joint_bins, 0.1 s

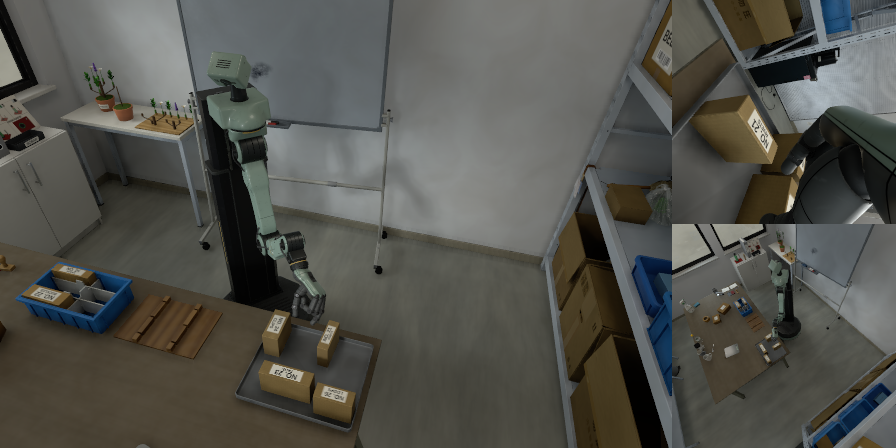R joints 4 15 119 -5 -84 -49, 663 -78 172, 30 -54 -79, 87 50 -1, 32, tips 19 21 148, 20 92 150, 8 53 90, -13 48 79. Torso joints 572. Base. Camera 1523 -495 1334, -67 42 -62, 52 85 2

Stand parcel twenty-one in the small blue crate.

124 134 119 132 132 125 70 128 128 128 128 128 128 128 128 128 128 128 128 128 128 128 128
